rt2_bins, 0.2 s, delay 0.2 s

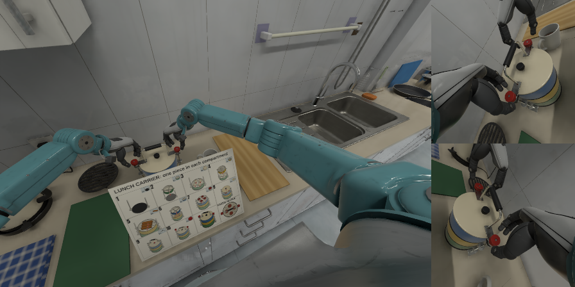R 606 -85 202, 0 0 -100, 78 62 0, 40, tips 15 19 124, 24 74 125, 6 74 125. L 609 96 200, 0 0 -100, -76 65 0, 40, tips 16 -19 124, 23 -74 125, 6 -75 125. Base. Head -26 45. Camera 105 -36 683, 64 -31 -70, -44 -90 0

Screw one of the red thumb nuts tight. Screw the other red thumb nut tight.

0 121 108 142 128 128 105 148 128 128 128 128 128 128 128 128 128 121 148 143 128 128 151 148 128 128 128 128 128 128 128 128 128 128 128 128 128 128
